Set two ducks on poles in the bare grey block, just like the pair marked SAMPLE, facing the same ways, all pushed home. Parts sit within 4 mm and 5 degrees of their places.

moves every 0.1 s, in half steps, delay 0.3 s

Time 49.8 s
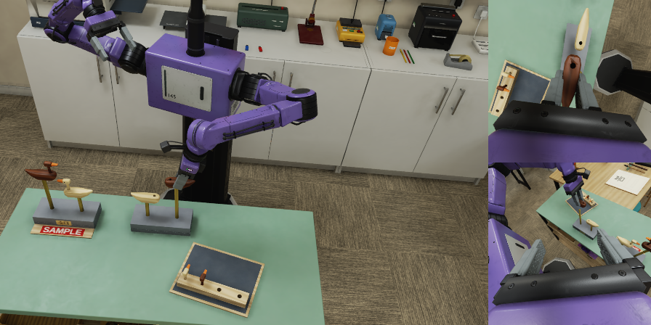C543 R418687568558559444430502429094e344710646 L470756497466594501503500600026e562701536

L498508503
L499512502
L500512500
L500512500
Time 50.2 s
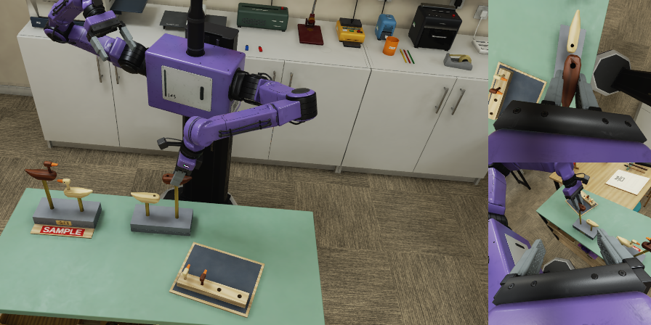C543 R418687568558559444430502429094e344710646 L468757501466594501503500600026e562701536

L500512500
L502512501
L502512501499500502500
L504510500499500506500
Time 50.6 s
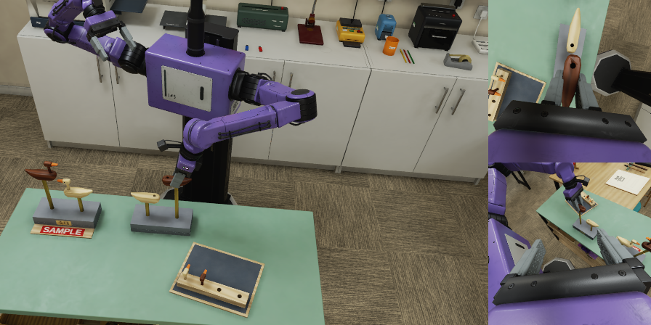C543 R418687568558559444430502429094e344710646 L468759501466594502503500600026e562702536

L503510499
L503510499501500506500
L500512500
L500510500
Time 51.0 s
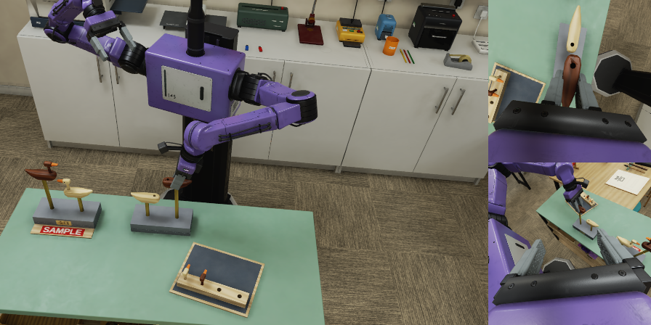C543 R418687568558559444430502429094e344710646 L468762501465594501504500600026e563703536

L500506500
hold
hold
hold
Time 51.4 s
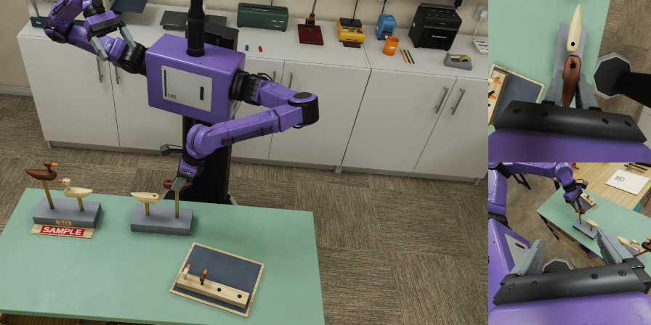C543 R418687568558559444430502429094e344710646 L468763501463593502504500600026e564704536

L497502501499500497500
L497502501500500493500
hold
L498500499500500496518
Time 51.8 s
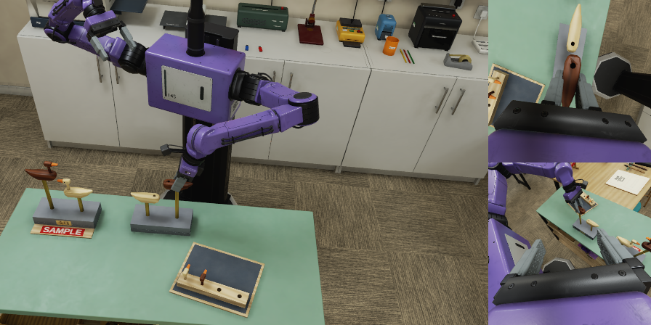C543 R418687568558559444430502429094e344710646 L468763501463593502504500600026e564704536

hold
L500500500
hold
hold
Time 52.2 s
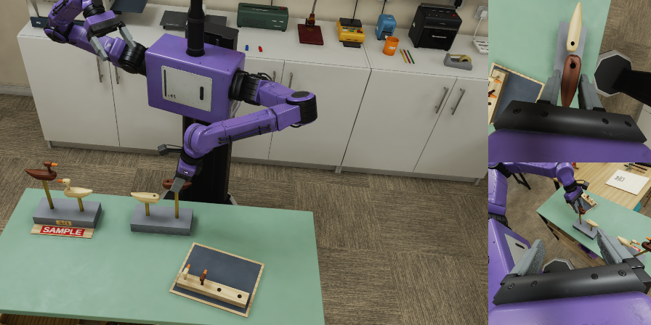C543 R418687568558559444430502429094e344710646 L468764501466594502504500600044e563703535

L503492499
L507482500499498502500
L515466498
L524452496500494504494
L531440488501488503500
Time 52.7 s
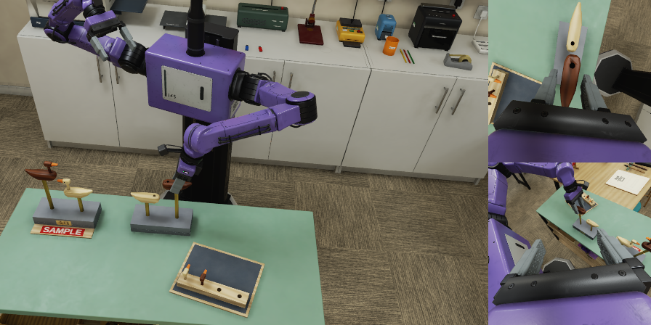C543 R418687568558559444430502429094e344710646 L468763501466594502504500600044e562703535

L534440479500480500500
L535452463499472497500
L531470446500464496500
L528496432501460494500
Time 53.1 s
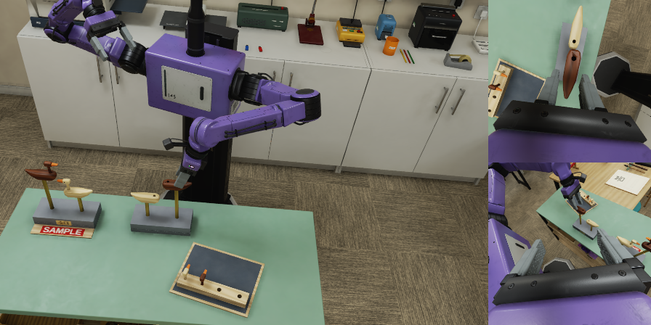C543 R418687568558559444430502429094e344710646 L472756500464593500500500600038e566702538

L521516424502458492500
L518534422501458494500
L512544423501458494500
L510552426501458494500
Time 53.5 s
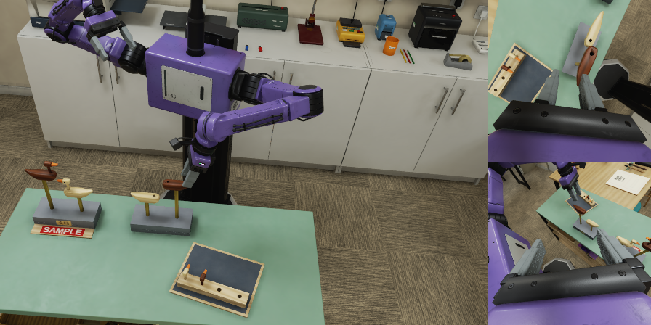C543 R418687569558559444430502429094e344710646 L478749492467594493479500598038e567699540

L506554429501458494500
L505558430501458494500
L504560432503456495500
L503562434503456495500
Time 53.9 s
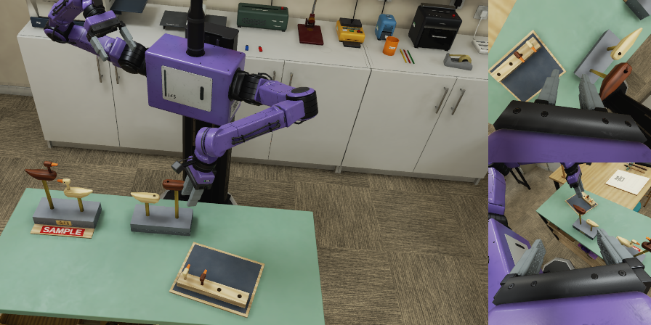C543 R418687568558559444430502429094e344710646 L481756478474596487454499589038e562700536

L503562434503458495500
L501564437503458495500
L501566437503458495500
L499568441504458498500
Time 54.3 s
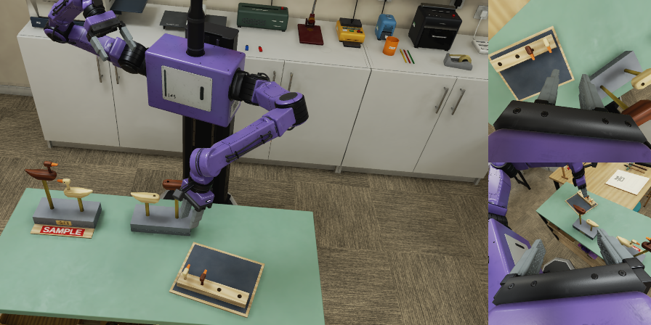C543 R418687568558559444430502429094e344710646 L482767466481597484432499573038e553703531

L500568443504458498500
L500564451504462498500
L500558458504466498500
L498544468501474498500
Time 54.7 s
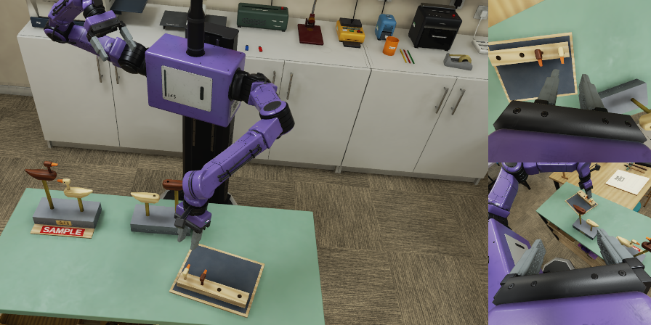C543 R418687568558559444430502429094e344710646 L482779454489598483415500553038e542709526

L498532480501482498500
hold
hold
hold
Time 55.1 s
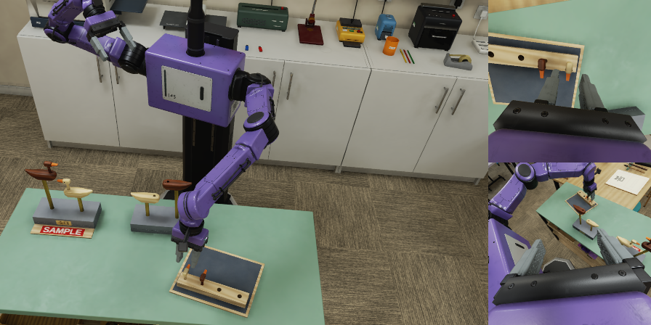C543 R418687568558559444430502429094e344710646 L482789446494598484406499533038e531718524

hold
L499508497
L498518496
L497532493
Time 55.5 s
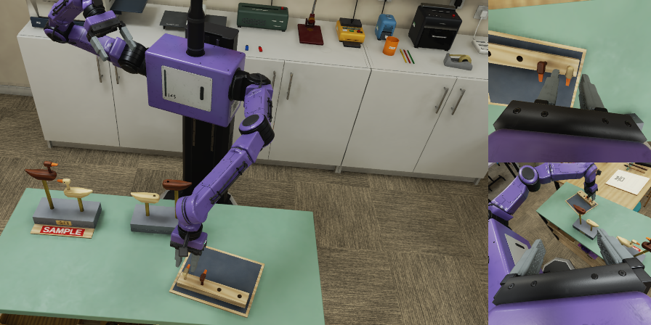C543 R418687568558559444430502429094e344710646 L482791445495599484404500529038e529720523

L498538492
L499538494
L499528494498498499500
hold
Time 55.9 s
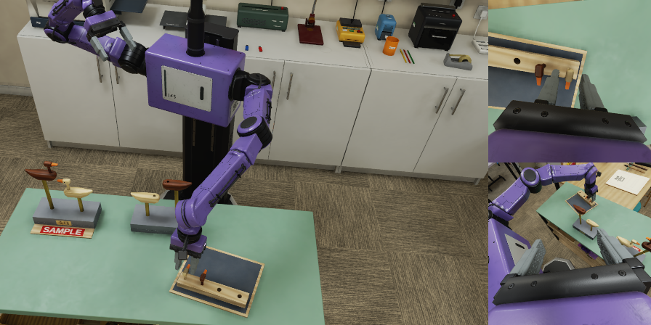C543 R418687568558559444430502429094e344710646 L482795444495599484405500530038e528722523

hold
hold
L500500500500500500462
hold
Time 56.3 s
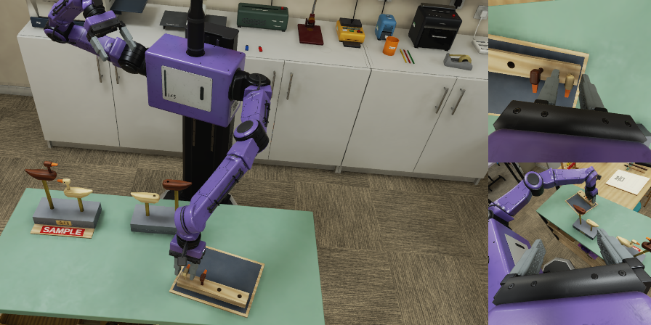C543 R418687568558559444430502429094e344710646 L482799443495598483404501529038e525726523

hold
hold
hold
hold
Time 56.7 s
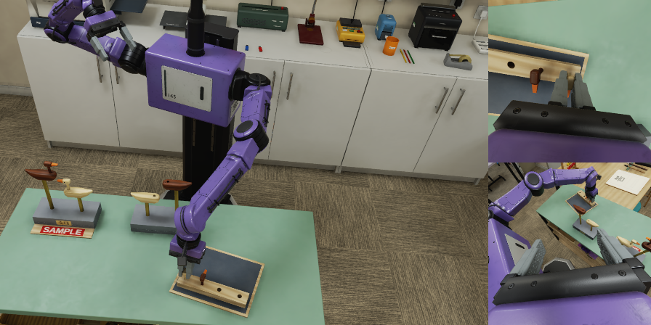C543 R418687568558559444430502429094e344710646 L482799443495598483404501529013e525726523

L502494501
L502484501
L500468500
L499454502500502500500
L497442505500506500500
L494438510500512500500
L486440519502520501500
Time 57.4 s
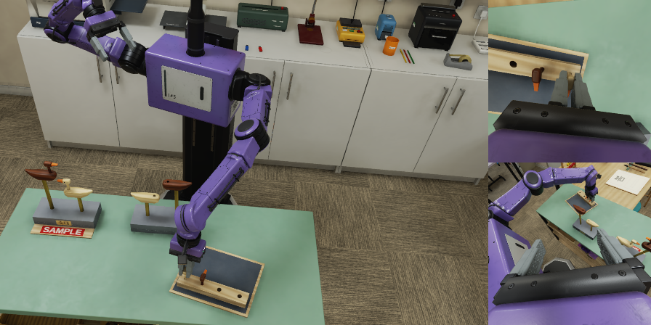C543 R418687568558559444430502429094e344710646 L482797443495598483404501529013e526724523

L480446528503528499500
L472454537503534499500
L469460542504538498500
L466464547504540498500
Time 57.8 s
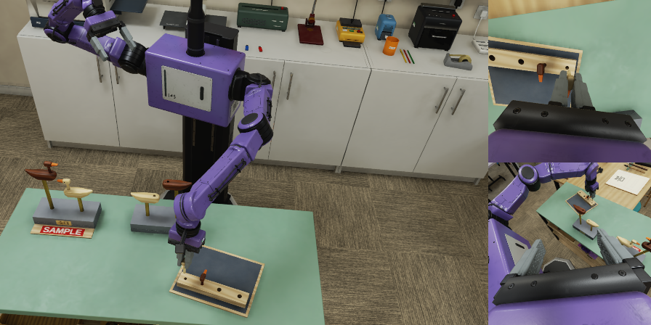C543 R418687568558559444430502429094e344710646 L480786445494598483406500535013e528718524

L465466549504540498500
L467468550503540499500
L467468550503540499500
L467470550503540499500
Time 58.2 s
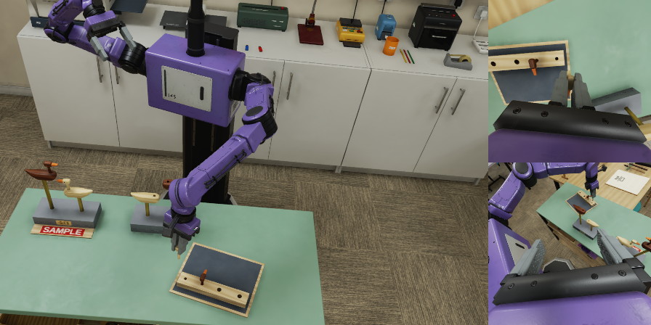C543 R418687568558559444430502429094e344710646 L475779452492599487417501556013e531712525

L464472551504540498500
L464472551504540498500
L463472552504540498500
L464472551502540497500
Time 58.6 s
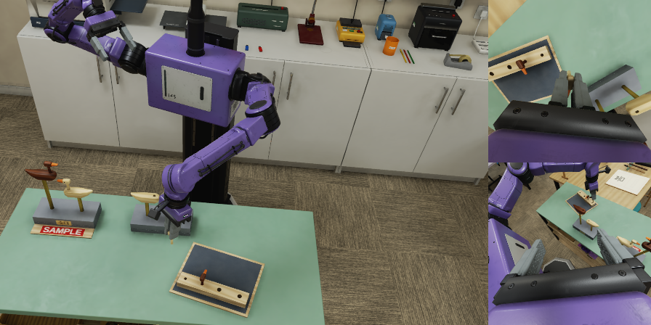C543 R418687568558559444430502429094e344710646 L469773461490599490434500575013e533707526

L466474552502540497500
L465476553501540498500
L463476552501540498500
L463480552502540497500
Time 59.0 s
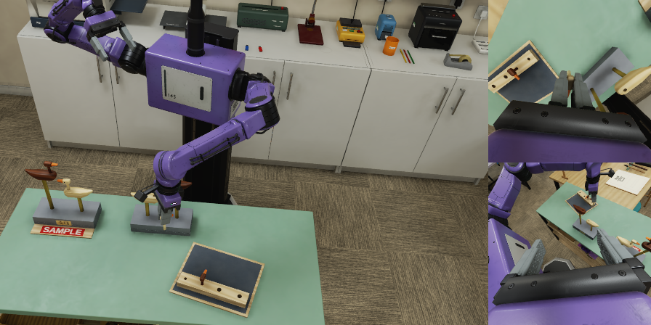C543 R418687568558559444430502429094e344710646 L462768470489599494455500589013e532704527

L464484551502540497500
L468490548501536498500e483482508
L473494540501532498500e486486508
L481498531501524498500
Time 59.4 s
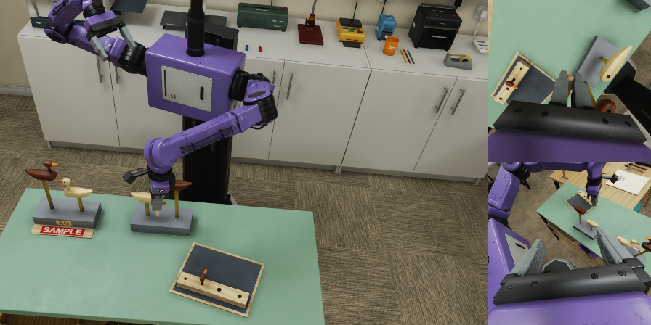C543 R418687568558559444430502429094e344710646 L455763480490599498479500598013e529701528

L488500519501516498500
L495502509
L498502503
hold
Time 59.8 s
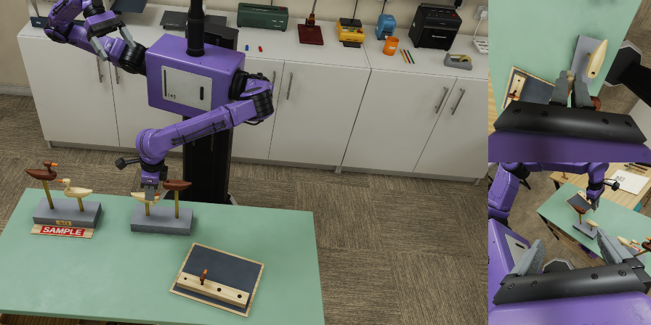C543 R418687568558559444430502429094e344710646 L450762487491600500499500600013e527698530

hold
L500500504
L500500512
L501500524
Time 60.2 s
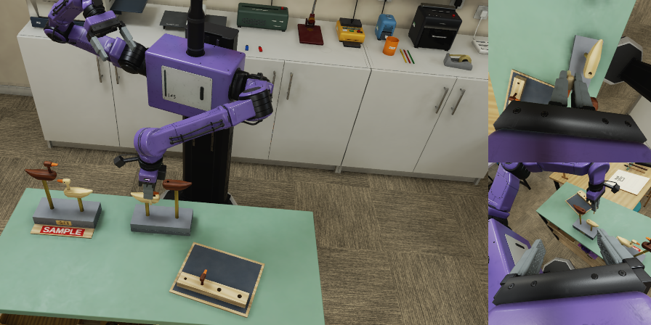C543 R418687568558559444430502429094e344710646 L449762488492600501503499600013e526698530

L503502537
L503502544500502500500
L503504549
L502504543
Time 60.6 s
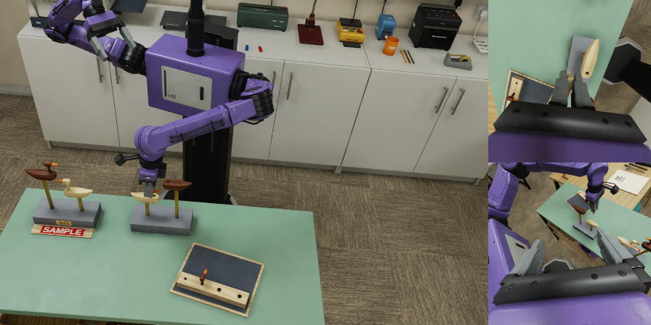C543 R418687568558559444430502429094e344710646 L449762491492600501503500600013e527698530

L501506536
L502506523500500500500
L502506513
L501508506
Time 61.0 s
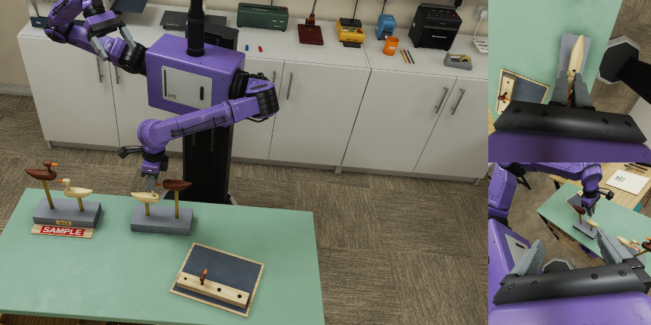C543 R418687568558559444430502429094e344710646 L449763499492600500503500600013e531696530

L499510502
L500512500
L500512500499500502500
L503514499500500507500
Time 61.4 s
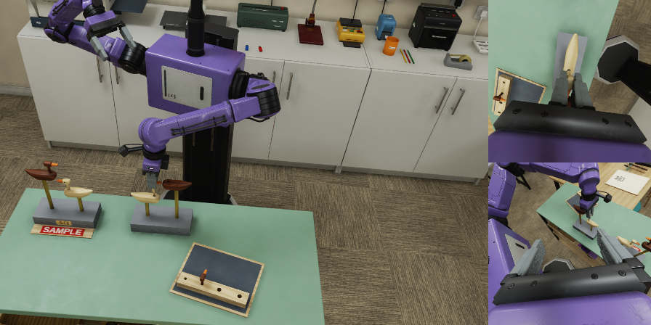C543 R418687568558559444430502429094e344710646 L450764502492600500503500600013e532696531

L506516499501500510500
L507516500500500512500
L504514500501500510500
L502512501
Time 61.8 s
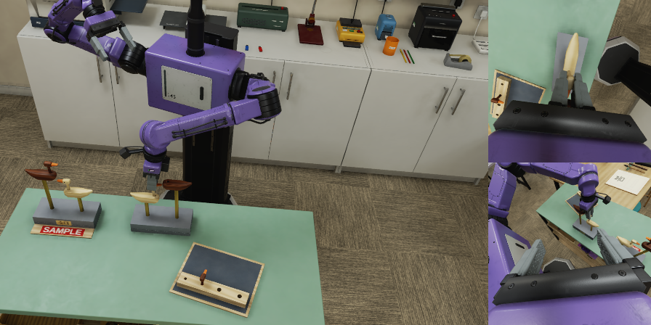C543 R418687568558559444430502429094e344710646 L450767502489599500503500600013e533697530

L500508500
L500506500
hold
hold
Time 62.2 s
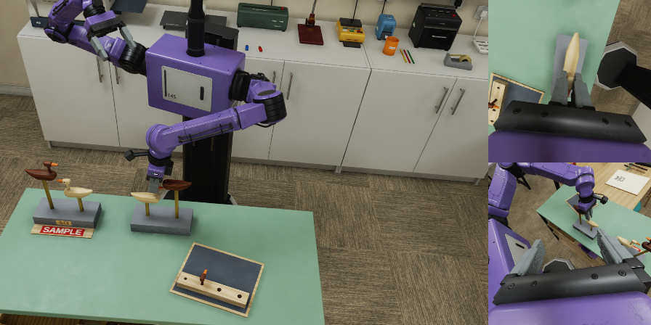C543 R418687568558559444430502429094e344710646 L450770502484599501503500600013e537700529

hold
hold
L502502501
hold
L502502501500500500525
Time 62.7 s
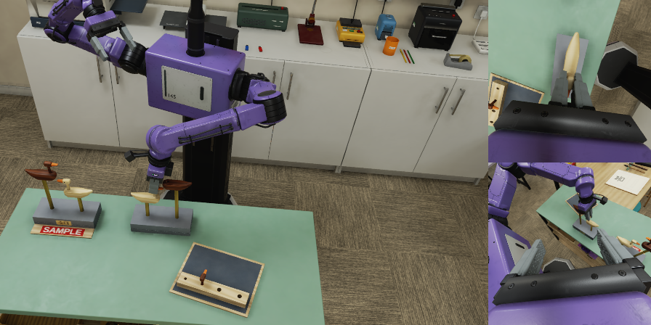C543 R418687568558559444430502429094e344710646 L451770502484599501503500600013e537700529

L500500500
hold
hold
hold
hold
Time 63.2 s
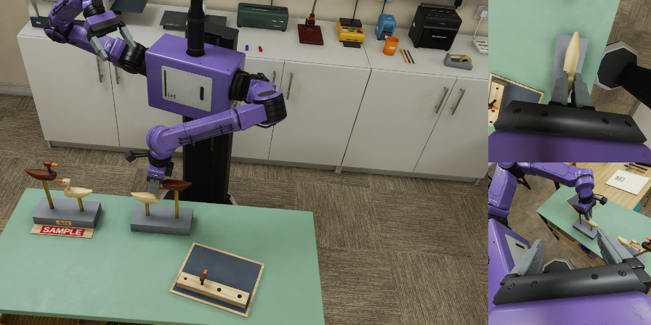C543 R418687568558559444430502429094e344710646 L451770502484599501503500600013e537700529

L500498500
L503492499
L503480499
L507462500500498500500
L511444497499494502500
L519430488499486502500
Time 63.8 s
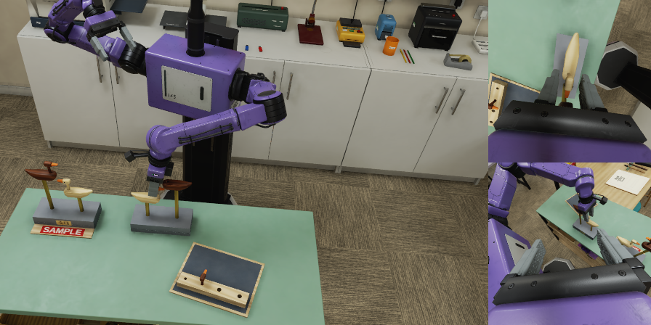C543 R418687568558559444430502429094e344710646 L451770502484599501503500600038e537700529

L530426478501478503500
L541434464500470504500
L552448450500464504500
L561470434499460506500
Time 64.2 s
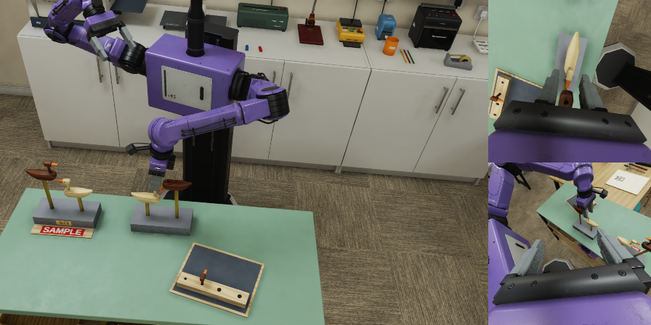C543 R418687568558559444430502429094e344710646 L453761501483599500500500600038e540697531

L567488426499458506500
L567508422499458506500
L565522420500458504500
L563532421498458503500
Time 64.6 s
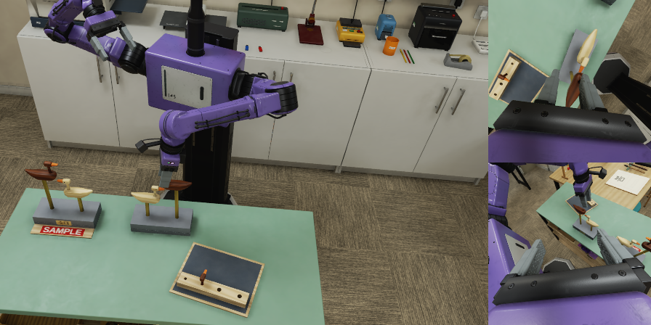C543 R418687568558559444430502429094e344710646 L461751493481598496479500598038e546694534

L561540420497458505500
L558546421495458504500
L557552422495458504500
L553556425495458504500
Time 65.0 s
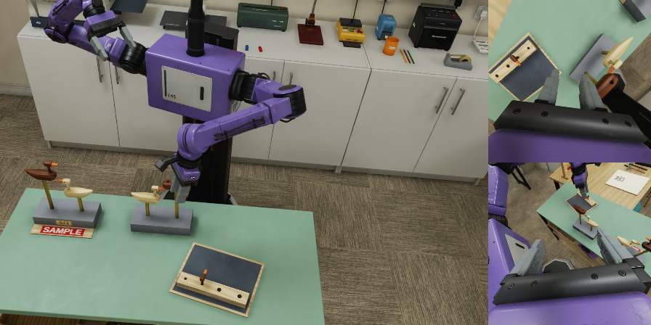C543 R418687568558559444430502429094e344710646 L473754479479597490454499589038e552697534

L549560424494458506500
L545566427495458504500
L541570429493458503500
L535576435493458503500
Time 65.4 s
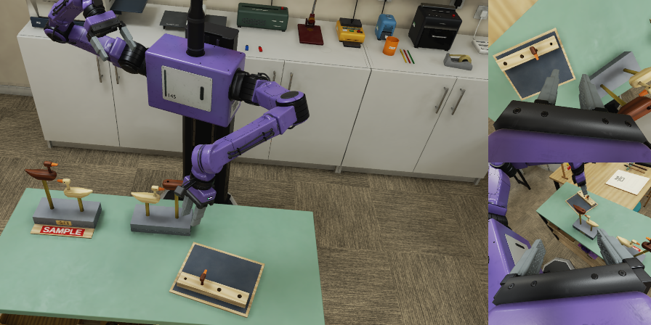C543 R418687568558559444430502429094e344710646 L484763464480596482432500573038e555703532

L529578438493458503500
L522576445493462503500
L514570455493466503500
L506556468494476501500
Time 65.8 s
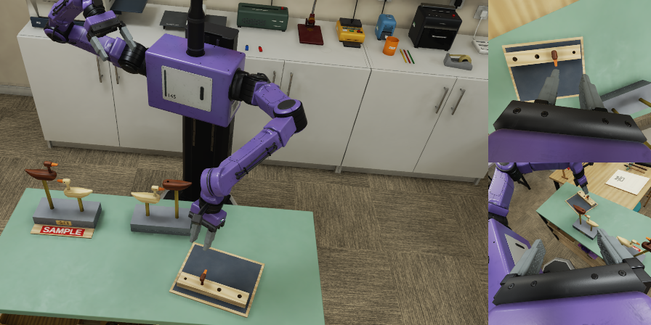C543 R418687568558559444430502429094e344710646 L492776452484595475415500553038e554709529

L503538480496484500500
L499518490497492501500
L499506497
hold
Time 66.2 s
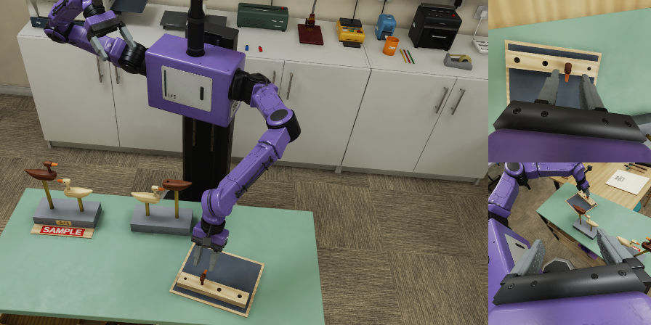C543 R418687568558559444430502429094e344710646 L496789443489594469406500533038e549716526

hold
hold
L499508497
L499516494
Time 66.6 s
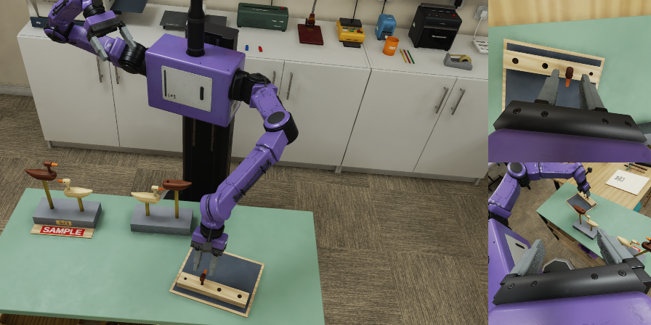C543 R418687568558559444430502429094e344710646 L495791442490594467404500529038e548717526

L497530489
L495538485
L496538488
L496528491
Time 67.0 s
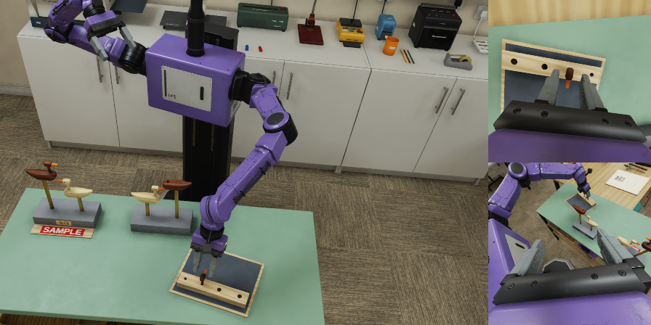C543 R418687568558559444430502429094e344710646 L495793441490594467404500529038e547718526

L499514494498500499500
hold
hold
L500500500500500500462
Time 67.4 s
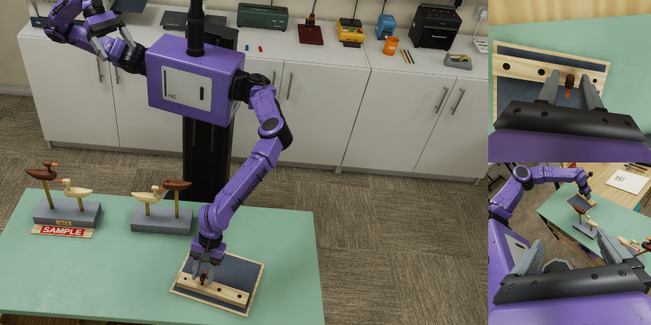C543 R418687568558559444430502429094e344710646 L495799439490594468404500529038e544722524

hold
hold
hold
hold
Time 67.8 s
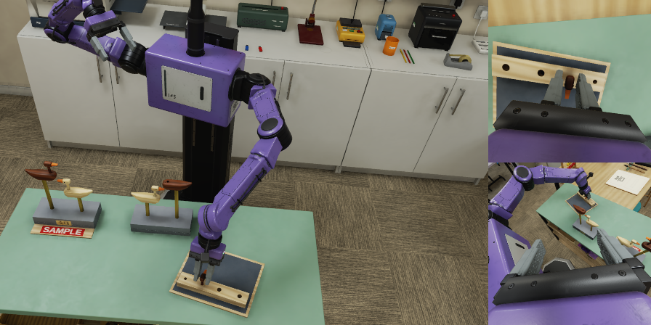C543 R418687568558559444430502429094e344710646 L495799439490594467404500530014e543722524

hold
L500494500
L500484500
L500466500500498500500
L501452503
L497440505500494500500
L495436509500488500500
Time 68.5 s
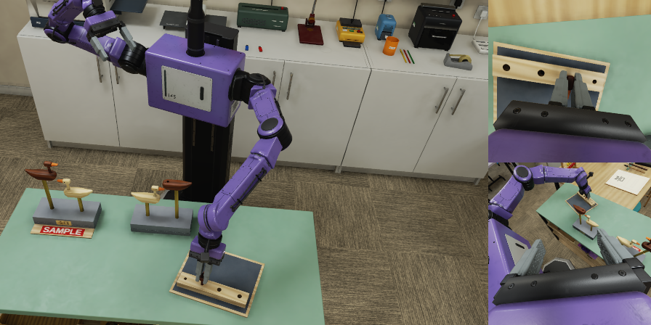C543 R418687568558559444430502429094e344710646 L495798439490594467404500530013e544722524

L491438515500478500500
L486444522501468498500
L482452529503462499500
L480456532501458498500
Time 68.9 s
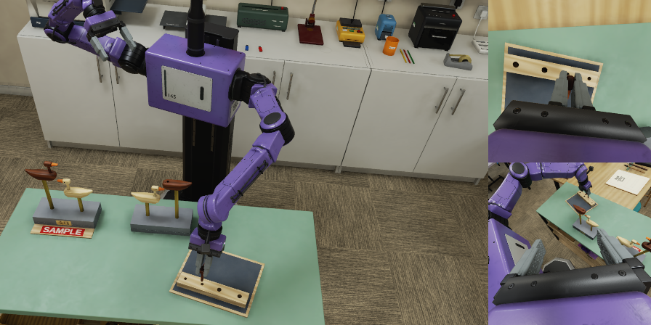C543 R418687568558559444430502429094e344710646 L494788439491594466403500526013e545717525

L478458536500456500500
L477458537500456500500
L476460539502456501500
L476462539503458499500
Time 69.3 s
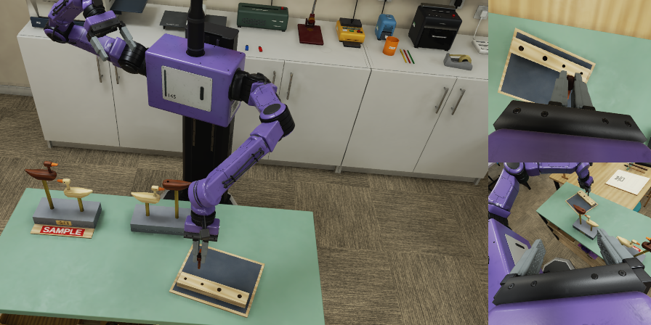C543 R418687568558559444430502429094e344710646 L491779444499594466400500504013e544710527

L473462540503458499500
L474462538501456498500
L475464541500456500500
L475464541500456500500
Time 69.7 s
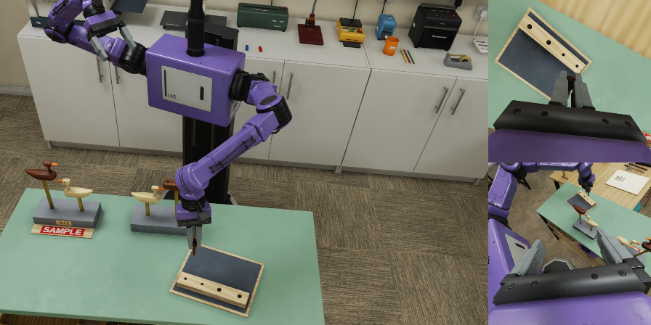C543 R418687568558559444430502429094e344710646 L487772451508594467403500477013e540703528

L477464542502458501500
L475464541502458501500
L474464543500456500500
L474464543501456498500e458476514
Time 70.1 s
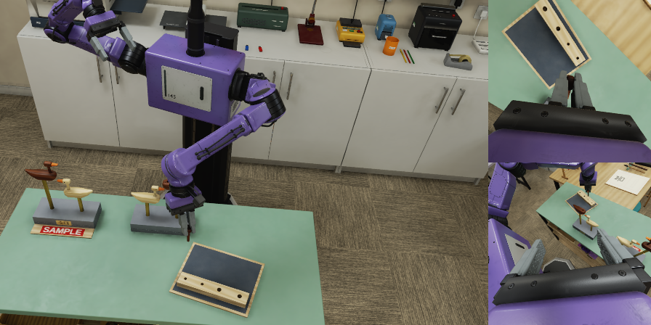C543 R418687568558559444430502429094e344710646 L482765458517594470413500451013e534698530

L473464544501456498500e457476516
L473466544502458501500
L471466543502456501500
L471468543502458501500
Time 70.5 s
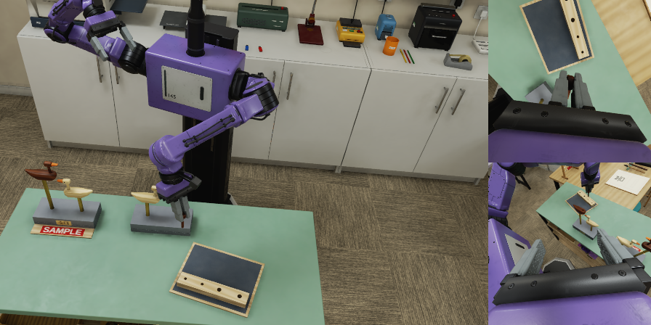C543 R418687568558559444430502429094e344710646 L477758466524594476430500429013e528694532

L470468545500456500500
L471468548500456500500
L471470548500456500500
L470474545502458501500
